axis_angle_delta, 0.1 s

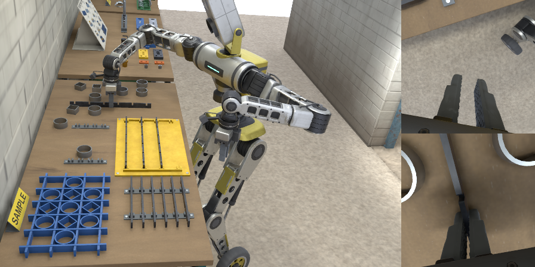R 364 -404 15, 0 -1 -100, -49 -87 0, 6. L 325 345 151, 0 0 -100, -86 -51 0, 18. Base. Camera 1223 1248 975, -56 -65 -51, -79 61 10

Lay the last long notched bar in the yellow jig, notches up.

right position: 0.0 0.0 0.4; gripper: 0.0
